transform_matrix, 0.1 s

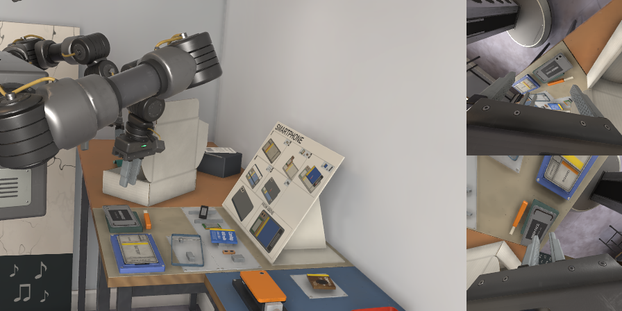R 413 124 929, -9 18 -98, -90 -44 0, 20. L 397 277 975, -10 -43 -90, 91 32 -26, 110. Camera -146 -1227 1366, 52 82 -23, 85 -52 9
right matrix: 0.429 -0.899 -0.086 0.413 -0.881 -0.438 0.182 0.124 -0.201 -0.003 -0.979 0.929; gripper: 0.020
left matrix: -0.394 0.913 -0.103 0.397 0.847 0.318 -0.426 0.277 -0.356 -0.255 -0.899 0.975; gripper: 0.110

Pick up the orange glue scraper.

right matrix: 0.050 -0.999 -0.009 0.452 -0.959 -0.051 0.277 0.148 -0.277 -0.006 -0.961 0.895
left matrix: -0.395 0.913 -0.103 0.397 0.847 0.318 -0.426 0.277 -0.357 -0.256 -0.899 0.975
